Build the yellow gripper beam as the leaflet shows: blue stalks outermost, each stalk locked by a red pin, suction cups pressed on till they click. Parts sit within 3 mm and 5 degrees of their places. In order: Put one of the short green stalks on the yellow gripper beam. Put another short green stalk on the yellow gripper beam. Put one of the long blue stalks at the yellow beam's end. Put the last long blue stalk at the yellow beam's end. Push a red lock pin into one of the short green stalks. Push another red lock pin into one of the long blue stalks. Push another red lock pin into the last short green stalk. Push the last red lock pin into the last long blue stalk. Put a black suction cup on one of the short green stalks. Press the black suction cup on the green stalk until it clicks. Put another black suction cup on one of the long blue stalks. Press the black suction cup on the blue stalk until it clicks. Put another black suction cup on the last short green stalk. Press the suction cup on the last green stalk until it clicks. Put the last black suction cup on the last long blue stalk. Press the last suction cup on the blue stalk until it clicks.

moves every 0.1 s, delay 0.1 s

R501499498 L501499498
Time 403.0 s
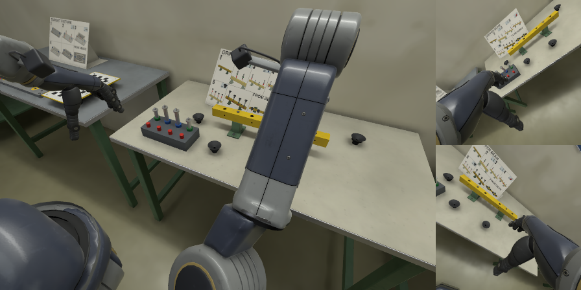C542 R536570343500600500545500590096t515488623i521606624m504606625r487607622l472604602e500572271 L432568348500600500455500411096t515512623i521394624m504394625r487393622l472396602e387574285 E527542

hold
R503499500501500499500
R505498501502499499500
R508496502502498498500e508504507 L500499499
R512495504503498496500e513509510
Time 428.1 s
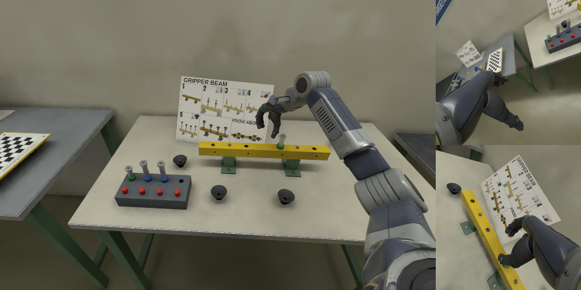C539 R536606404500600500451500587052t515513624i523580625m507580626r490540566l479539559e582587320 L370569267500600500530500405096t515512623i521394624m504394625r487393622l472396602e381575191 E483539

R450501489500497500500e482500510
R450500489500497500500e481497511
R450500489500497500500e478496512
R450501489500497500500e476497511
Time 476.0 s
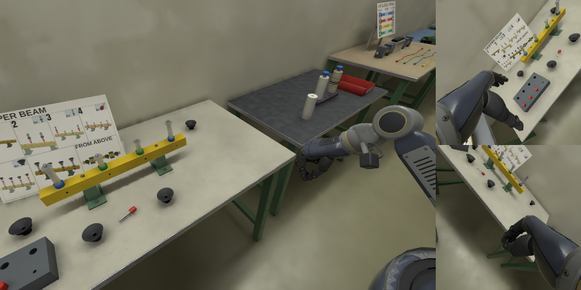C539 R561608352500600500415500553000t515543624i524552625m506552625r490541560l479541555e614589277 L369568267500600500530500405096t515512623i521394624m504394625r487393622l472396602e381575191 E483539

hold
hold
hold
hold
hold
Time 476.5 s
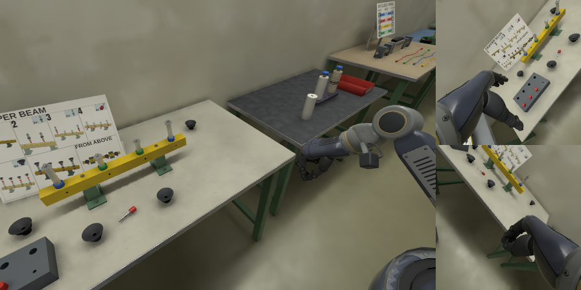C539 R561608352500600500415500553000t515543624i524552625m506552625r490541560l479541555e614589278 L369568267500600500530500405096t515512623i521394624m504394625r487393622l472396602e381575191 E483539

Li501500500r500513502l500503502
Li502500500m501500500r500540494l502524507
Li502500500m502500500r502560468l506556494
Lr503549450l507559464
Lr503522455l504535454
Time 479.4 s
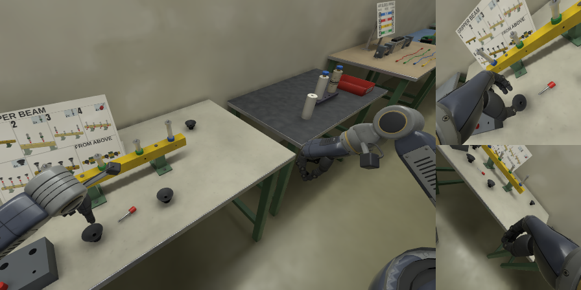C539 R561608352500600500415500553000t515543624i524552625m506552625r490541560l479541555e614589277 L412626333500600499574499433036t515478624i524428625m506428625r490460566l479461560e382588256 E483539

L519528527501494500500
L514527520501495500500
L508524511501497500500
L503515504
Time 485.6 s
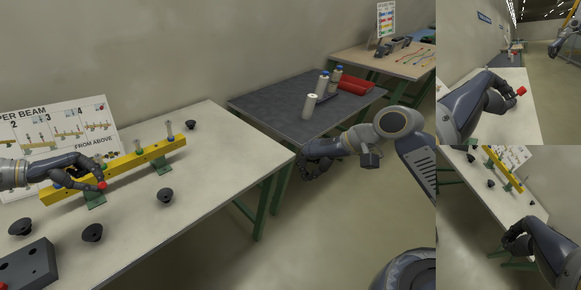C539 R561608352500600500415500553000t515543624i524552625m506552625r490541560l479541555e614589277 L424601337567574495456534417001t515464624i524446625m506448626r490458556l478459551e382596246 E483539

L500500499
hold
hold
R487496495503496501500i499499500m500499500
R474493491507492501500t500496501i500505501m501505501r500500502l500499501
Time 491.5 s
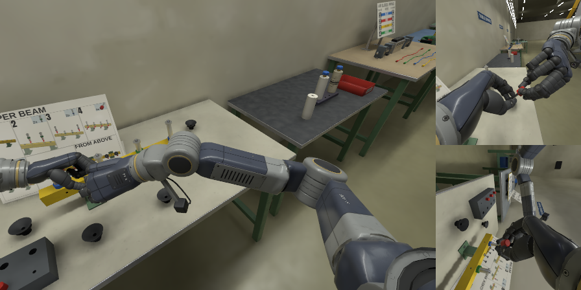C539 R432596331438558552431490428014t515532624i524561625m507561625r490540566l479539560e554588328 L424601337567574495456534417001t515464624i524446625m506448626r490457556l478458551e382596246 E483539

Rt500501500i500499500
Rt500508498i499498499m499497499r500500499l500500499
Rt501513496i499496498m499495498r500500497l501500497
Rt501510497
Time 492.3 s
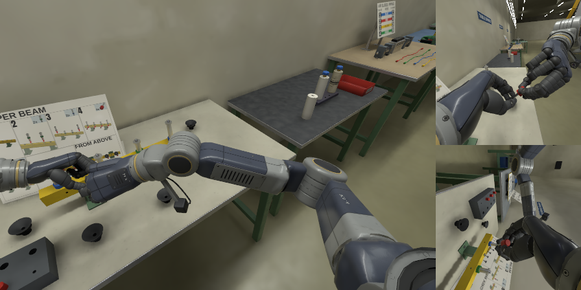C539 R432596331438558552431490428011t515534624i524560625m506559625r490540561l479539555e554588328 L424601337567574495456534417001t515463624i524446625m506448626r490457556l478458551e382596246 E483539

Ri499494498m500494498r500500497l500501498
Rt501512496l500501498
Ri499493498r500501498l500501498
hold
hold
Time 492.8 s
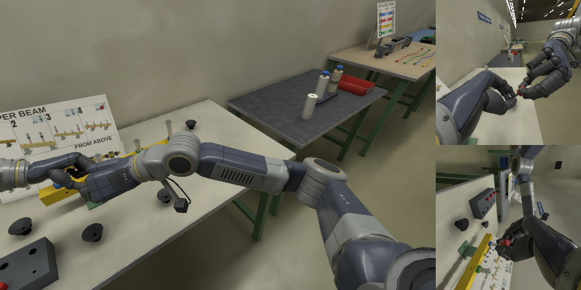C539 R432596331438558552431490428010t515534624i524559625m506559625r490541557l478541551e554588328 L424601337567574495456534417001t515463624i524446625m506448626r490457556l478458551e382596246 E483539

Rr499501499l500501499
Rt501513496
Rr499501499
Rm500493497r500502499
Lt502488496
Rt502514496
Rt502514495i498492497m499493497
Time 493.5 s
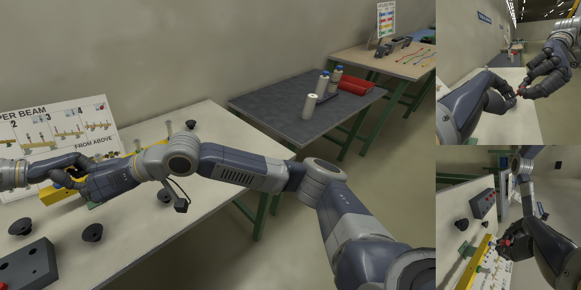C539 R432596331438558552431490428010t515534624i524559625m507559625r490543556l478542551e554588328 L424601337567574495456534417001t516464624i524446625m506448626r490457556l478458551e382596246 E483539

L501499499
Rt501514495 Lt501491497i499504499m500505497
Lt500497499i500501500m500502499
Lt500501500i500499500m500499500
Lt500502500i500498500m500498500
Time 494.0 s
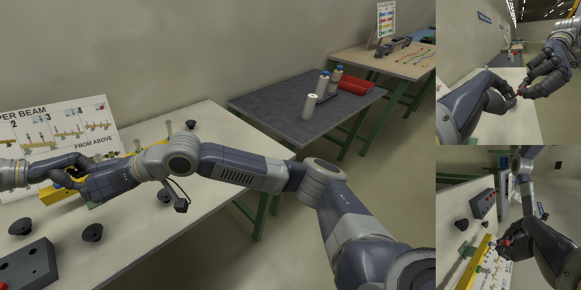C539 R432596331438558552431490428010t515534624i523559625m506559625r490543556l478542551e554588328 L424601337567574495456534417003t516465624i524445626m506447626r490457556l478458551e382596246 E483539

Lt500503500i500497500m500497500
Lt500504500i500496500m500496500
Lt500511500i500488500m500486500r500502504l500501501
Lt500508500r500501503l501502505
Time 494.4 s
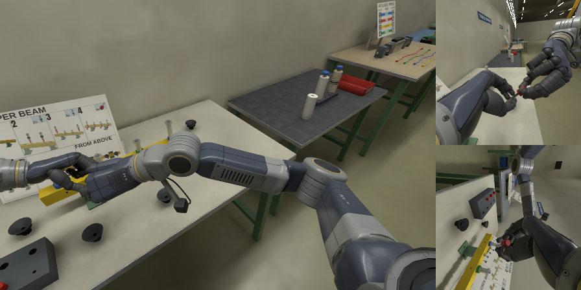C539 R432596331438558552431490428010t515534624i523559625m506559625r490543556l478542551e554588328 L424601337567574495456534417016t515470625i524439626m506440626r490458557l478459551e382596246 E483539

Lr500502507l500501504
Lt500501500r500500504l500501503
Lr500500504l500500502
Li499500500m500500499r500500502
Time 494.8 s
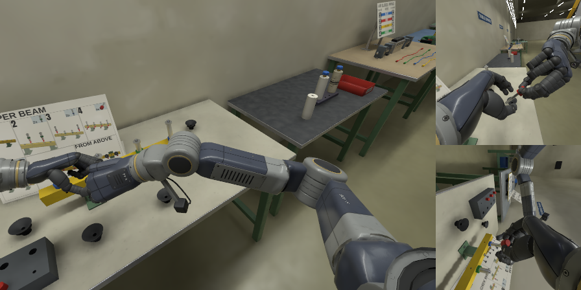C539 R432596331438558552431490428010t515534624i523559625m506559625r490543556l478542551e554588328 L424601337567574495456534417028t515475624i524432626m506431626r490459563l478461556e382596246 E483539

Lr500500502l501500502
hold
Lr500501501l500500502
Lr500501501
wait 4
L502499499
hold
L502499499
hold
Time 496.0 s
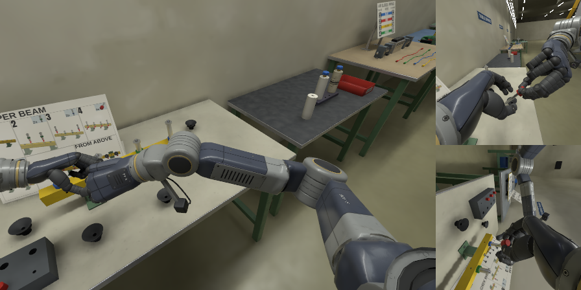C539 R432596331438558552431490428010t515534624i523559625m506559625r490543556l478542551e554588328 L424601337567574495456534417028t515475624i523432626m506432625r490460566l478460559e382596246 E483539

hold
L494491500
L487483500
L483479499500500501500
L480481496500500503500
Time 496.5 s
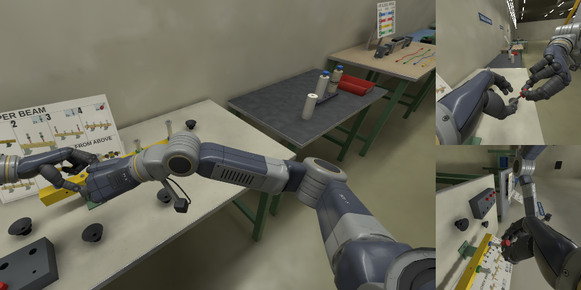C539 R432596331438558552431490428010t515534624i523559625m506559625r490543556l478542551e554588328 L419595337566575495456534417028t515475624i523432626m506432625r490460566l478460559e381593247 E483539

L477489486499498507500e490484489
L475499475499496512500e488487475
L474506466500496516500e490493467
L474510463500496517500e493496464
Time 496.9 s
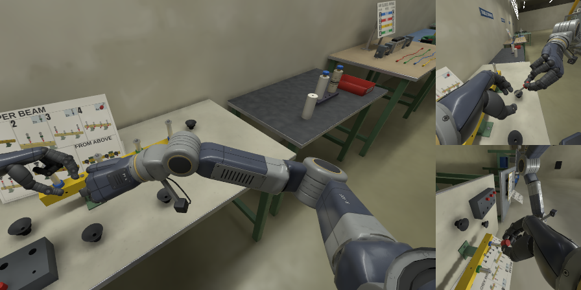C539 R432596331438558552431490428010t515534624i523559625m506559625r490543556l478542551e554588328 L407594328553585498455526414028t515475624i523432626m506432625r490460566l478460559e376588237 E483539

L474513463499495518500e495496462
L474513463499495518500e497495462
L474513463499496518500
L474512463500496518500
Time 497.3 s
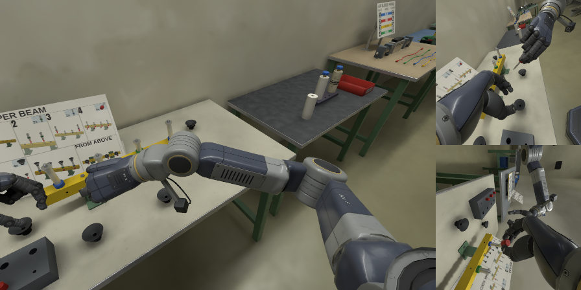C539 R432596331438558552431490428010t515534624i523559625m506559625r490543556l478542551e554588328 L396600314532595500456514411028t515475624i523432626m506432625r490460566l478460559e375587224 E483539

L475512463500495517500
L477513465499495517500e507499465
L481511472499496514500e507499472
L486507480499498510500e505498481
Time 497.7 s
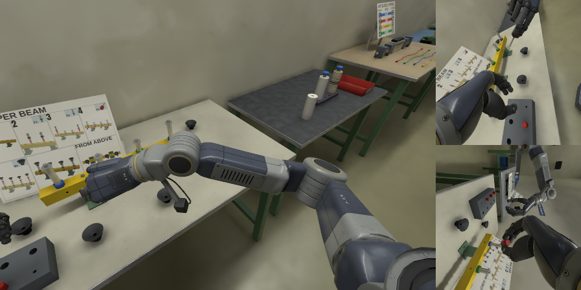C539 R432596332438558552431490428010t515534624i523559625m506559625r490543556l478542551e554588329 L383607297505600500461502408028t515475624i523432626m506432625r490460566l478460559e379587205 E483539

L494504489499499505500e503500490
hold
L501499500
Rt500515495
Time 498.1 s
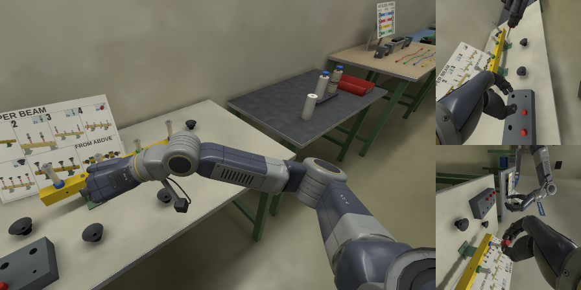C539 R432596332438558552431490429010t515534624i523559625m506559625r490543556l478542551e554588329 L381608294500600500462500407028t515475624i523432626m506432625r490460566l478460559e380587202 E483539

R501500500501500500500
R499506503505499499500
R497513507511499497500
R495519511517498495500
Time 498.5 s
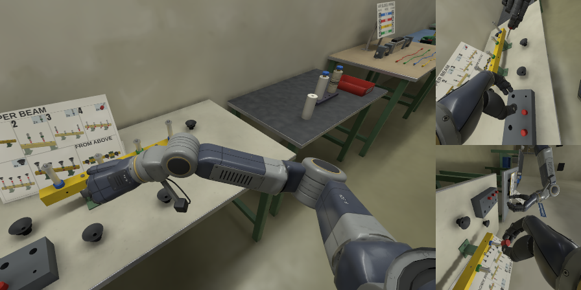C539 R431599334438555556431498427010t514534624i523559625m506559625r490543556l478542551e553588329 L381608294500600499462500407028t515475624i523432626m506432625r490460566l478460559e380587202 E483539

R494524514521497493500
R493527515522497493500
R493527515522497493500
R493527515522497493500e488498501
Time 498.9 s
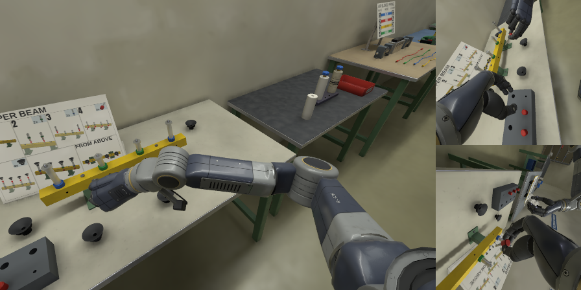C539 R427610341440541569436528428010t514534624i523559625m506559625r490543556l478542551e549588329 L381608294500600499462500407028t515475624i523432626m506432625r490460566l478460559e380587202 E483539

R493527516523498493500e487500500
R493527516523497493500e486504499
R493528516522497492500
R493528516522497493500
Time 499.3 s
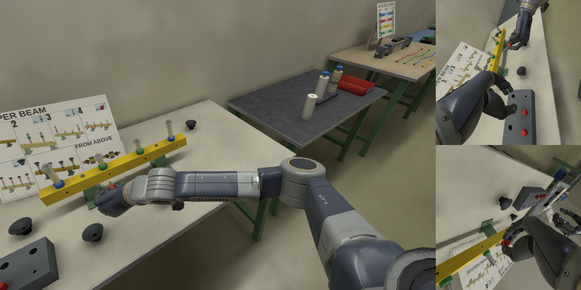C539 R423621349441521578444558441010t514534624i523559625m506559625r490543556l478542551e543589329 L381608294500600499462500407028t515475624i523432626m506432625r490460566l478460559e380587202 E483539

R493527516522497493500
R492525518520498493500
R491522519517498494500
R490514517511498497500
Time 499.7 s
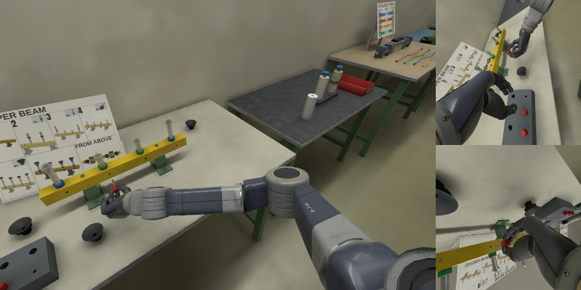C539 R419632357439503579453579460010t514534624i523559625m506559625r490543556l478542551e536594326 L381608294500600499462500407028t515475624i523432626m506432625r490460566l478460559e380587202 E483539

R491505515505499499500t502514495m500492496
R495500509
hold
hold
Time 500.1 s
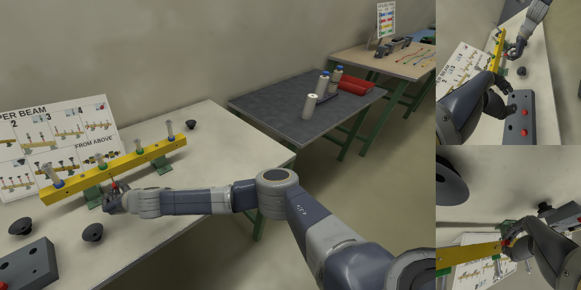C539 R416634361438500579454581463010t515534624i523559625m506559625r490543556l478542551e533593325 L381608294500600499462500407028t515475624i523432626m506432625r490460566l478460559e380587202 E483539

hold
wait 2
R501498500
hold
R500497501
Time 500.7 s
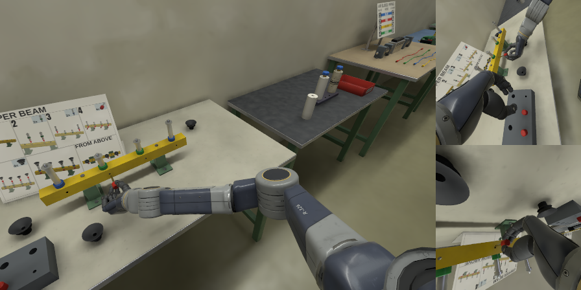C539 R416633362438500579454581463010t515534624i523559625m506559625r490543556l478542551e533593326 L381608294500600499462500407028t515475624i523432626m506432625r490460566l478460559e380587202 E483539

R500497502
R500497501
R499498501
R499499501
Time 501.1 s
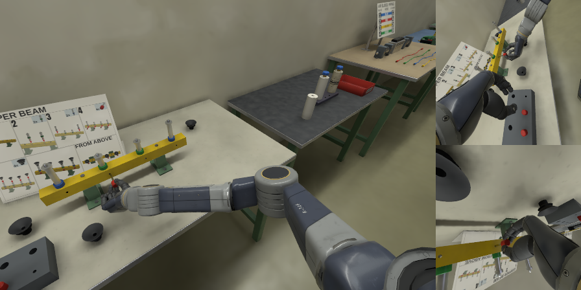C539 R415632363438500579454581463010t515534624i523559625m506559625r490543556l478542551e532592326 L381608294500600499462500407028t515475624i523432626m506432625r490460566l478460559e380587202 E483539

R499500500
R498499501
R498499503
R498499504
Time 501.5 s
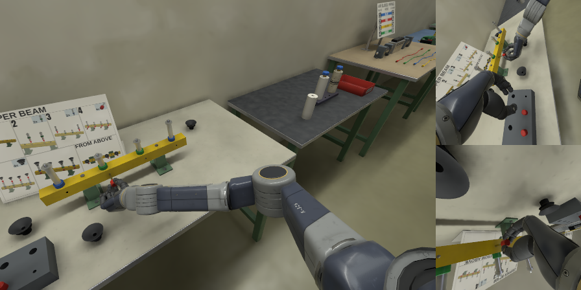C539 R414633364438500579454581463010t515534624i523559625m506559625r490543556l478542551e530591326 L381608294500600499462500407028t515475624i523432626m506432625r490460566l478460559e380587202 E483539

R498500503
R499500503
R499500504
R498501504
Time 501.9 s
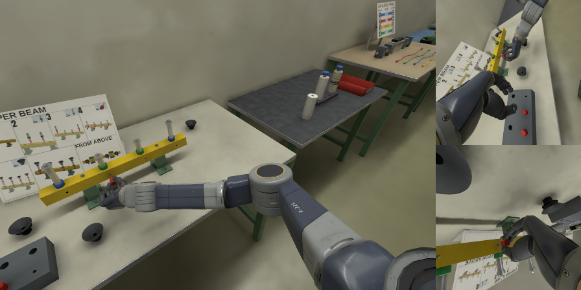C539 R412633366438500579454581463010t515534624i523559625m506559625r490543556l478542551e529590326 L381608294500600499462500407028t515475624i523432626m506432625r490460566l478460559e380587202 E483539

R498501504
R498500503
R499500504
R499499503
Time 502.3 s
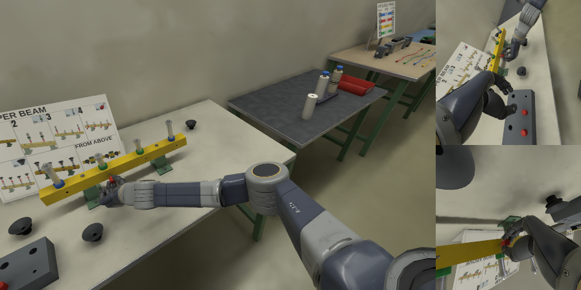C539 R411633368438500579454581463010t515534624i523559625m506559624r490543556l478542551e526589326 L381608294500600499462500407028t515475624i523432626m506432625r490460566l478460559e380587202 E483539

R498499503
R498499503t501512496i499494498m500494497
R498499503t500510497i499495498m500495498
R499500503
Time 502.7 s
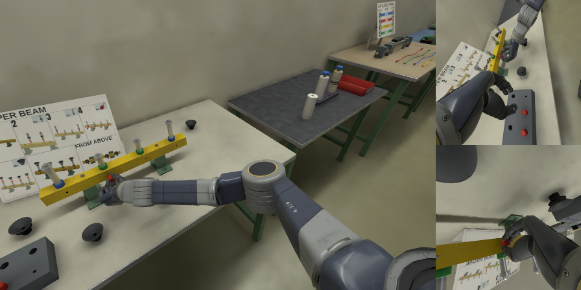C539 R410633369438500579454581463010t515534624i524559625m507559625r490543556l478542551e524587326 L381608294500600499462500407028t515475624i523432626m506432625r490460566l478460559e380587202 E483539

R499499503
R498499503
R498499503
R498499503
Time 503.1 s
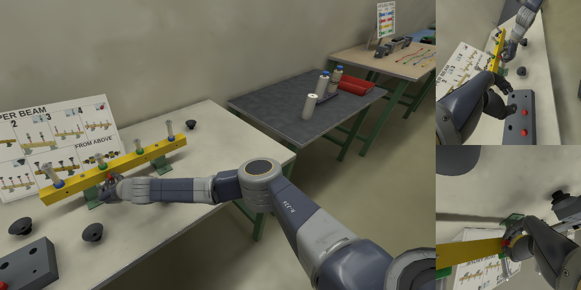C539 R408633371438500579454581463010t515534624i523559625m507559625r490543556l478542551e522586325 L381608294500600499462500407028t515475624i523432626m506432625r490460566l478460559e380587202 E483539

R498499503
R499499502
hold
Rt502512496i499494498
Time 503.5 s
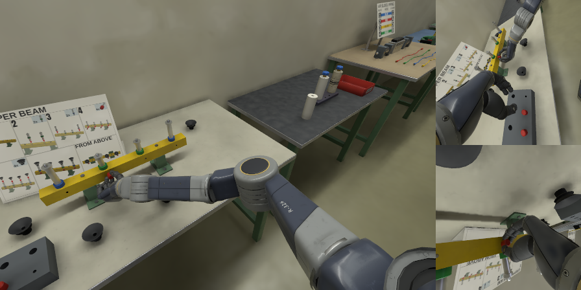C539 R407633372438500579454581463010t515534624i523559625m507559625r490543556l478542551e521585325 L381608294500600499462500407028t515475624i523432626m506432625r490460566l478460559e380587202 E483539

Rt502513496i499493498m499493497
Rt502515496i499492498
E508500
Rt501515495m500493497 E531500
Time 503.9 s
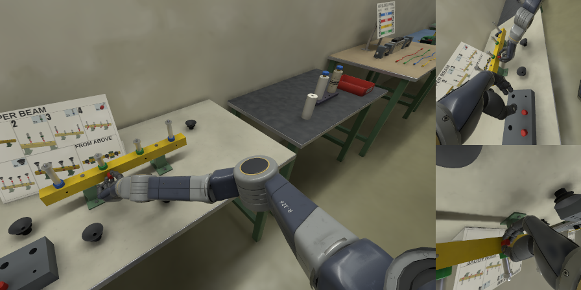C539 R408633373439500579454581464009t515534624i524559625m506559624r490543556l478542551e521585325 L381608295500600499462500408028t515475624i523432626m506432625r490460566l478460559e379587203 E483539

Ri498492497 E564500
E595500
E614500
E615500
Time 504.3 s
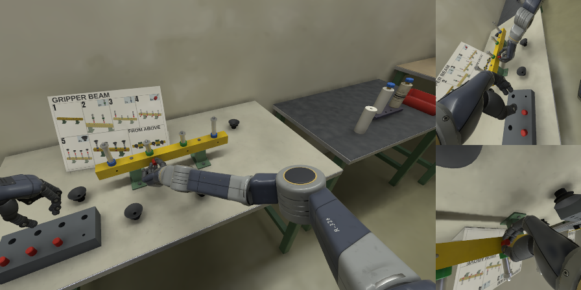C539 R462633395469500595444581481010t515534624i524559625m506559624r490543556l478542551e552585312 L410608332500600499432500426028t515475624i523432626m506432625r490460566l478460559e377587246 E503539

E598500
E566500
hold
hold
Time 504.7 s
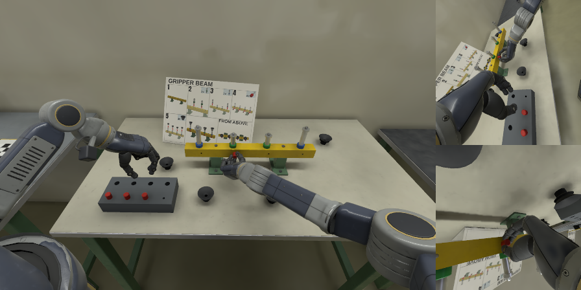C539 R520633398503500600441581502010t515534624i523559625m506559624r490543556l478542551e576585290 L449608356500600499411500453028t515475624i523432626m506432625r490460566l478460559e389587286 E523539

hold
hold
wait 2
Rt501513495i499493497m500494497 L496511502501505500500t500501500i500498500m500498500
R501500501t501506498i499497499m500497499 L491524505501511500500t500507500i500492500m500493500
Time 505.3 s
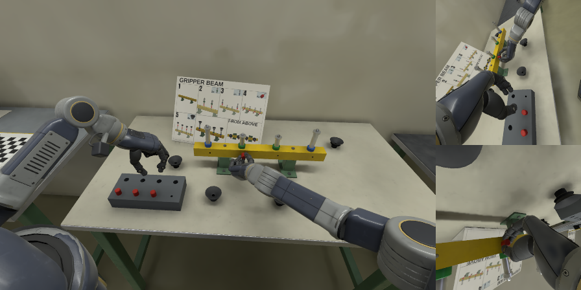C539 R522633398505500600441581502010t515534624i524559625m506559624r490543556l478542551e577585289 L451608357500600500410500456028t515475624i523432626m506431625r490460566l478460559e390588288 E524539

Rt500499500i500501500m500501500 L488535507500515500500
R501499500t500499500i500502500m500502500 L487540508500516500500e508512505
Rt500498500i500503500m500503500 L491536506500511500500e506509503
R501499498t500497500i500504500m500504500 L496526502500506501500
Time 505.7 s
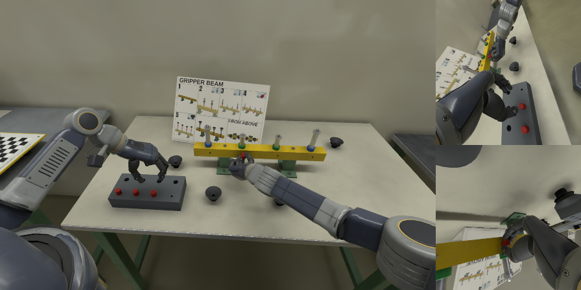C539 R522633398505500600441581502013t515532624i524560625m506560624r490543556l478542551e577585289 L446622360500600500403500474042t515482624i523424626m506425625r490460566l478460559e393593289 E524539

R500499495t500490500i500510500m500510500r500499502l500499501 L500513499
R500499492t500483501i500517501m500517501r500498506l501498505 L501503498
R500499485i500515500m500515501r500499504l500499504
R500499478500501500500r500497504l500499503
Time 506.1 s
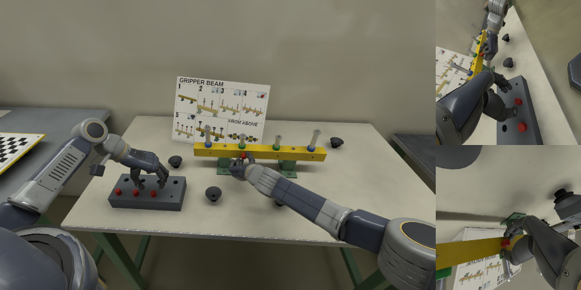C539 R522634397505500600441581502034t515522624i524572625m506571625r490542558l478540553e578586288 L445630361499600500402499479043t515482624i523424626m506425625r490460566l478460559e394595289 E524539

R506498471499504503500i500503500r500498504l500500502
R513495466497507507500
R522491464495511511500l500500502
R529490463494514515500r500500502
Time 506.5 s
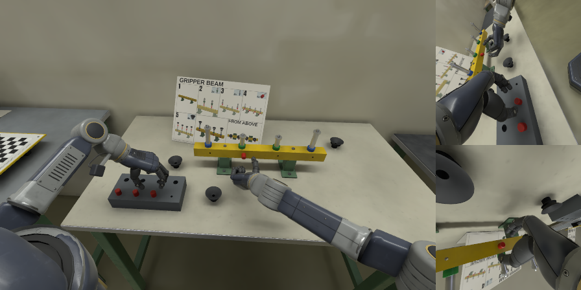C539 R525633385510503599437578504051t515514625i524581625m506580625r490539564l478540557e587593280 L445630361499600500402499479043t515482624i523424626m506425625r490460566l478460559e394595288 E524539

R533489462493516517500l500500502
R535489462493517517500r500501501
R535489463492517517500l501500501
R534489463492517517500l501499501
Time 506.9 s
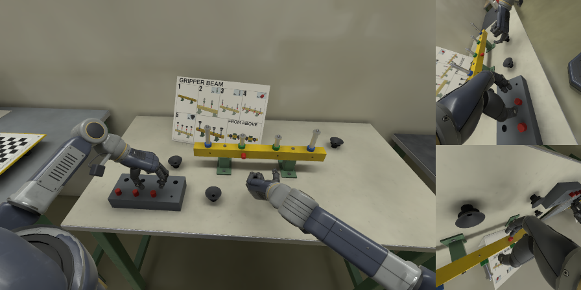C539 R542628367532521592421559514052t515513625i524580626m506580625r490540566l478540559e601603263 L445630361499600500402499479043t515482624i523424626m506425625r490460566l478460559e394595289 E524539

R534489463492517517500
R535489463492518517500
R536489463492518517500
R536489463492517517500e511505468
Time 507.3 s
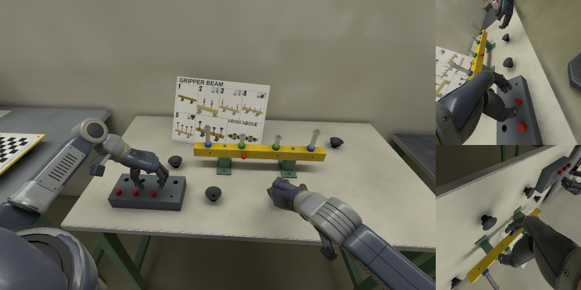C539 R558624351546541578413541530052t515513625i524580626m506580625r490540566l479539560e607608248 L445630361499600500402499479043t515482624i523424626m506425625r490460566l478460559e394595289 E524539

R536489463492517517500
R536489463492517517500
R536490463491517517500
R537490464491517518500
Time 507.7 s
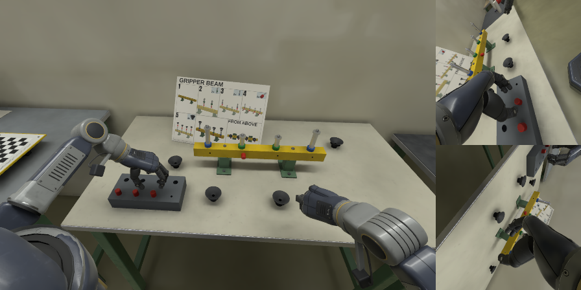C539 R574620335550562560415523548052t515513625i524580626m506580625r490540566l479539560e610610233 L445630361499600500402499479043t515482624i523424626m506425625r490460566l478460559e394595289 E524539

R537490464492517518500
R537489463492517517500
R537489463491516517500e504496474
R537490463491516517500e505494475
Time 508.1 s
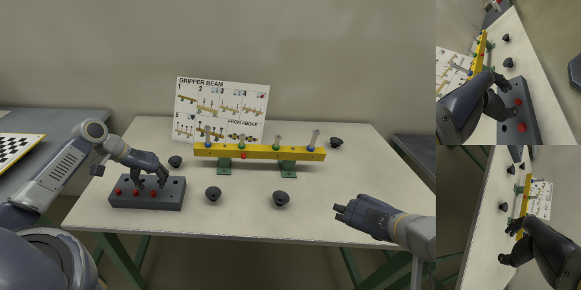C539 R590616318544581539426509566052t515513625i524580626m506580625r490540566l479539560e610611221 L445630361499600500402499479043t515482624i523424626m506425625r490460566l478460559e394595289 E524539

R538490463492517517500
R538490464492517518500
R539490464492517518500
R539490463491517517500
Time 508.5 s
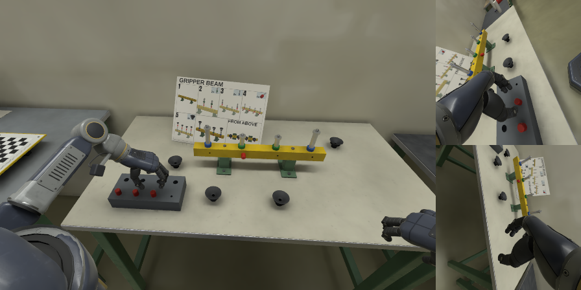C539 R606612302528594519443500582052t515513625i524580626m506580625r490540566l479539560e611609211 L445630361499600500402499479043t515482624i523424626m506425625r490460566l478460559e394595289 E524539

R538490463491516517500e506488483
R536491465492515516500e506487484
R530493471494513513500e504490488
R522495479495510510500e503492492
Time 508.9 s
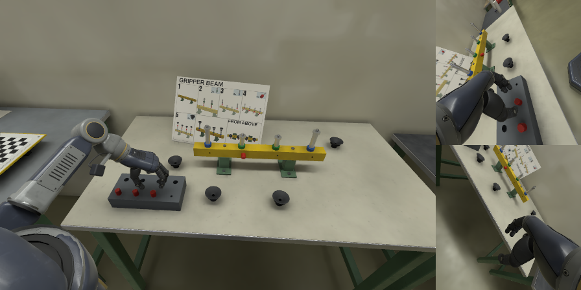C539 R621609286507600503464499593052t515513625i524580626m506580625r490540566l479539560e613605204 L445629361499600500402499479043t515482624i523424626m506425625r490460566l478460559e394595289 E524539

R512497488497505505500
L499500499
hold
hold
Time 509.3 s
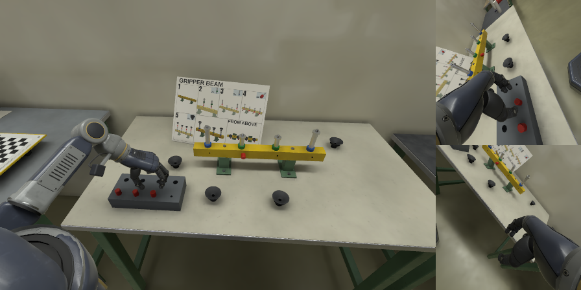C539 R626608282500600500471500596052t515513625i524580626m506580625r490540566l479539560e613604203 L445630361499600500402499479043t515482624i523424626m506425625r490460566l478460559e394595289 E524539

hold
hold
L499506499t500493500i500505500m500504500
L498513499500500499500
